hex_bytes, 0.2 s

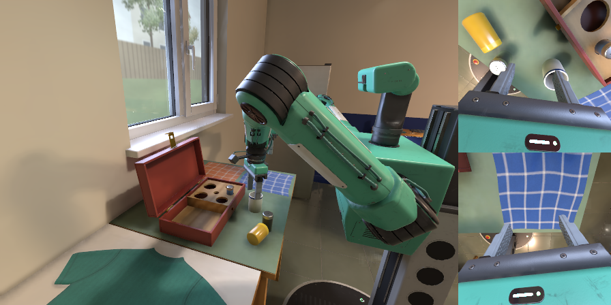R 218 331 1065, 0 100 0, 19 0 98, 80. L 101 394 734, 0 100 1, -28 -1 96, 65. Base. Camera 516, 1 31 95, 100 -2 0

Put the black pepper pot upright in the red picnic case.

80080080080080080045E74F5F181280C7FB50A623800800800
